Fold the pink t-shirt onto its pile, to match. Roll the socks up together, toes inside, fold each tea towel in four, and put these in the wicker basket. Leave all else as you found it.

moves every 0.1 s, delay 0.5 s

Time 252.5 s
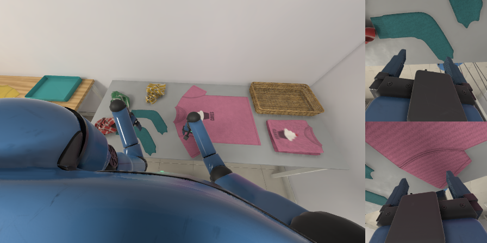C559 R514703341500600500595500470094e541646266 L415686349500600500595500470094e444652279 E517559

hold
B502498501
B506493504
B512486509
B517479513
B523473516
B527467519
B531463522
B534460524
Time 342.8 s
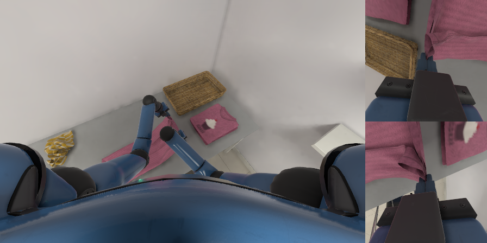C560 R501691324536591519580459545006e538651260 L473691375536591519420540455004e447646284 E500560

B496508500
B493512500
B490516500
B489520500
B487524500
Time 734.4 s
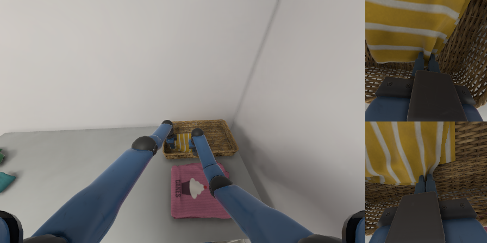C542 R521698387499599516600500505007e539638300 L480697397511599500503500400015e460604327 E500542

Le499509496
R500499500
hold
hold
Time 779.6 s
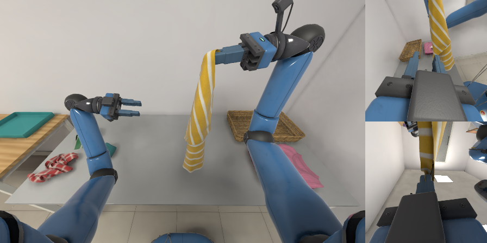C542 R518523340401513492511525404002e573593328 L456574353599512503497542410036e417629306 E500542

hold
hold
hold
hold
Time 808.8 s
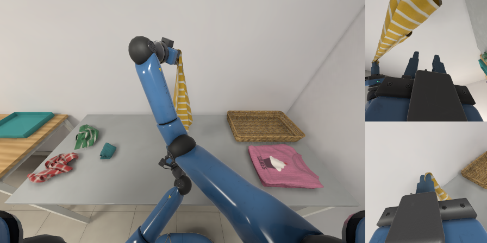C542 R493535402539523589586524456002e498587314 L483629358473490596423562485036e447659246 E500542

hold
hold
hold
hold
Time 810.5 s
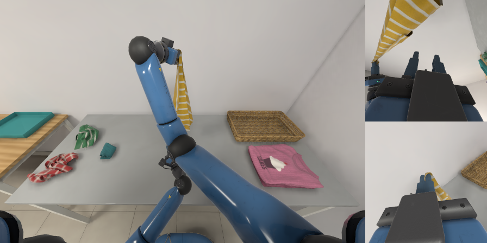C542 R493535402539523589586524456002e498587314 L483629358473489596423561485036e447659246 E500542

L504498505498491513500
L504498505498490513500
L504499506498491513500
L504499506498491513500
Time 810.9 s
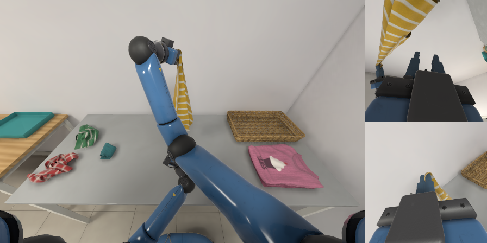C542 R493535402539523589586524456002e498587314 L485629360465486593416549475032e451658250 E500542

L503498506498491513500
L503498506498491513500
L503498506498491513500
L503498507499491512500
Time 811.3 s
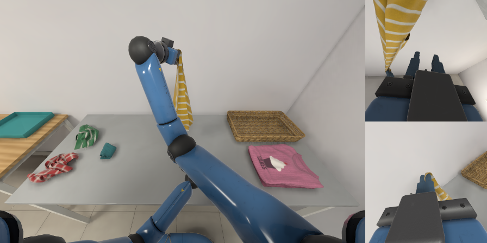C542 R493535402539523589586524456002e498587314 L487628363455481587413531462032e457657256 E500542

L503498507499491513500
L502498507498491513500
L502498507498491513500
L502498507498491513500
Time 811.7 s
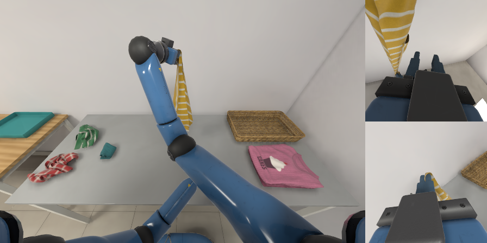C542 R493535402539523589586524456002e498587314 L488628365449475582414514451032e462655261 E500542

L501498508498491513500
L501497508498491513500
L501498508498491513500
L501498508498491512500
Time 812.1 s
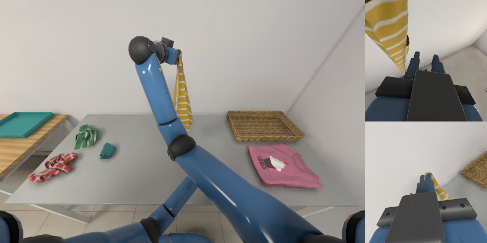C542 R493535402539523589586524456002e498587314 L489627369443464574422494438032e467653267 E500542

L500497508498491512500
L500496508498491513500
L500496509498491513500
L500496509498491513500
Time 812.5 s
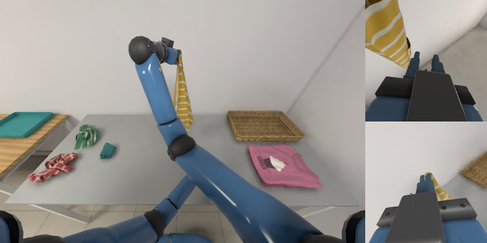C542 R493535402539523589586524456002e498587314 L489626372441456568433480429032e470650272 E500542

L500495509498491513500
L500494510498491513500
L500493511498491513500
L500493511498491513500
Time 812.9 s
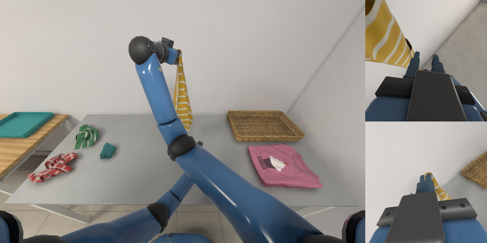C542 R493535402539523589586524456002e498587314 L489625376442446561449466421032e473647279 E500542

L499492511498491513500
L499492511498491513500
L499492512498491513500
L500492512499492513500
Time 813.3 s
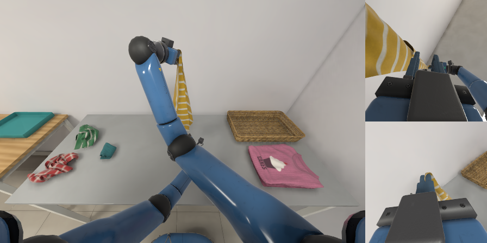C542 R493535402539523589586524456002e498587314 L490622380446436555468455416032e475643285 E500542

L499493511499493511500
L499494509499494509500
L499495506499495507500
L500496504499497505500
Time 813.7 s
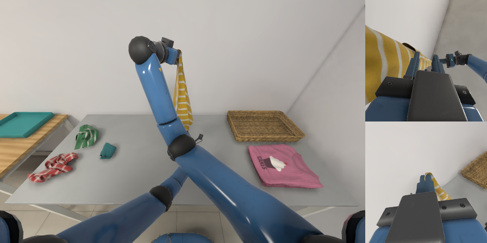C542 R493535402539523589586524456002e498587314 L489619386453426549493448415032e476638292 E500542

L500497502499498502500
hold
hold
hold
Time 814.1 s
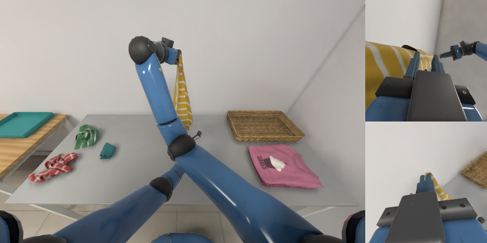C542 R493535402539523589586524456002e498587314 L489617389458422546506447415032e476634298 E500542

L500500500500502500503
L499500500501503501500
L499500501501505501500
L499499502501507501500
L499499503501509501500
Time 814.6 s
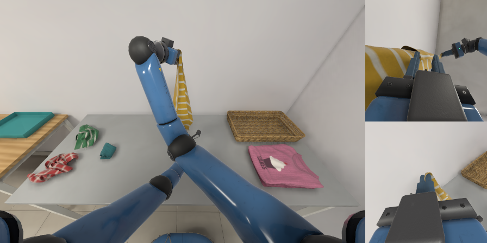C542 R493535402539523589586524456002e498587314 L489616390459421546508447416032e476634298 E500542

L499499504501510501500
L500498505501511502500
L500498505501510502500
L500498507501509501500
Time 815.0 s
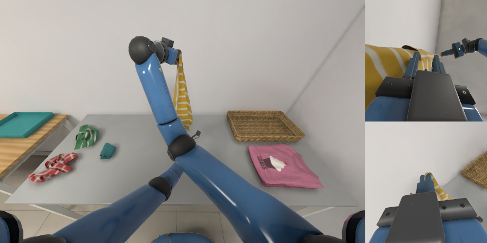C542 R493535402539523589586524456002e498587314 L489616391463420548504447415035e474636296 E500542

L501498508501507501500
L501496508501504501500
L500493509
L500491507
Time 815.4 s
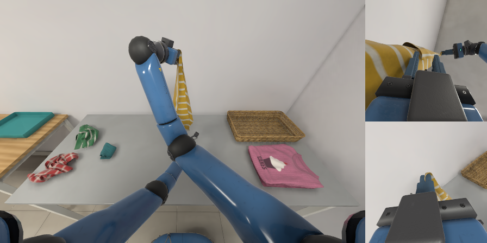C542 R493535402539523589586524456002e498587314 L488616393472419551492449415035e470639294 E500542

L500493504
L500494502
L501495501
hold
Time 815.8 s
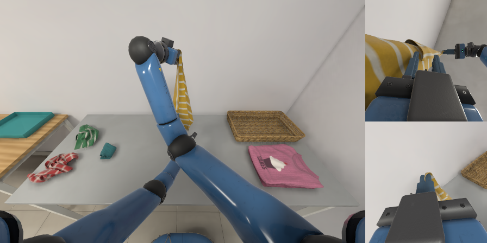C542 R493535402539523589586524456002e498587314 L489614396477418552485450415035e470637297 E500542

hold
hold
hold
hold
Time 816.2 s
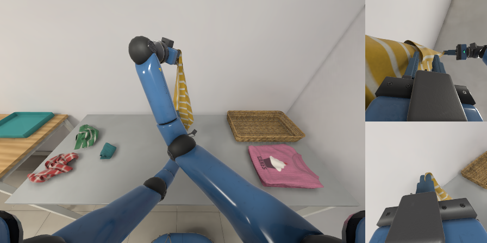C542 R493535402539523589586524456002e498587314 L489611398477418552485450415035e470636298 E500542

hold
hold
hold
hold
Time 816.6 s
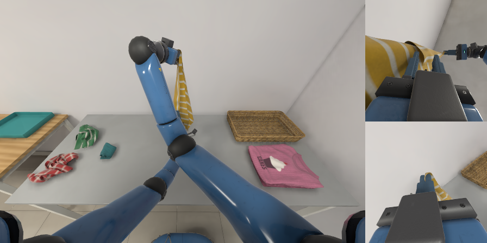C542 R493535402539523589586524456002e498587314 L489611398477418552485450415035e470636298 E500542

hold
hold
hold
L502499501
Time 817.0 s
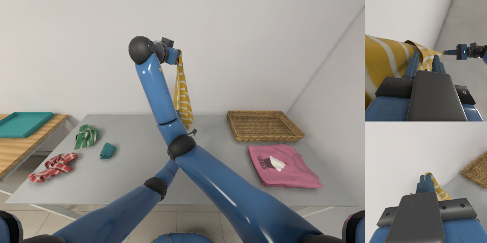C542 R493535402539523589586524456002e498587314 L489611398477418552485450415035e470636298 E500542

L505498502
L506496503
L505495503
L504494503
L503494502
L502493501
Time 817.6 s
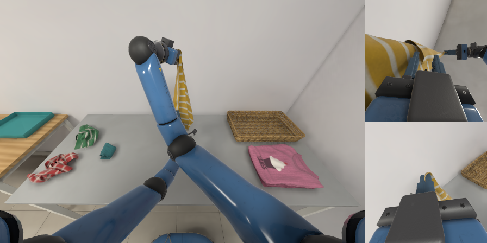C542 R493535402539523589586524456002e498587314 L490611399477418552485450415035e471635299 E500542

L501492501
L501492501
L501493501
hold
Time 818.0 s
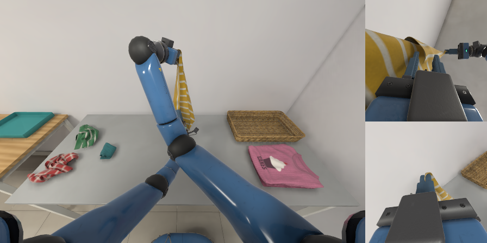C542 R493535402539523589586524456002e498587314 L491609400477418552485450415035e472634300 E500542

hold
hold
hold
hold
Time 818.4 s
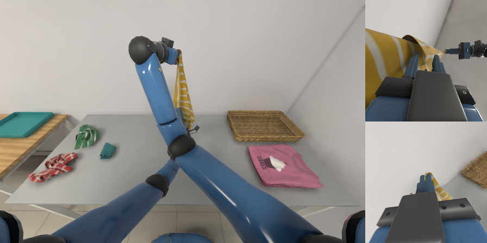C542 R493535402539523589586524456002e498587314 L492605401477418552485450415035e472634300 E500542

hold
hold
hold
hold
hold
L500499499500500500465
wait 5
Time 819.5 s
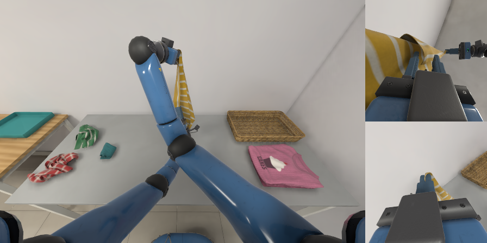C542 R493535402539523589586524456002e498587314 L492605401477418552485450415035e472634300 E500542

hold
hold
hold
hold
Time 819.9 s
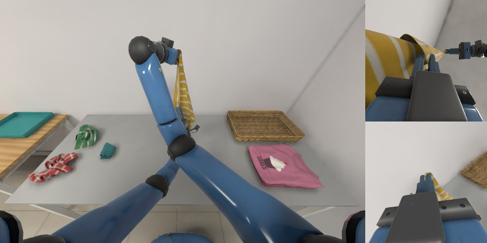C542 R493535402539523589586524456002e498587314 L492605400477418552485450415002e472634300 E500542

hold
hold
hold
hold
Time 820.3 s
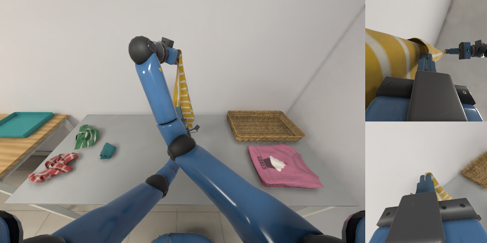C542 R493535402539523589586524456002e498587314 L492605400477418552485450415002e472634300 E500542

hold
hold
hold
hold
